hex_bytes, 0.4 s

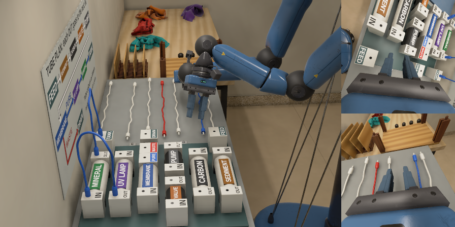R 37 784 1742, -5 50 87, 100 0 5, 29. L 61 696 1263, -18 86 -48, -94 -29 -17, 29. Base. Camera 848, -1 48 88, 100 3 0

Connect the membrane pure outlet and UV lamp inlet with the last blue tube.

800800800800800800B088017FC7FC800800800B1458A7F0731
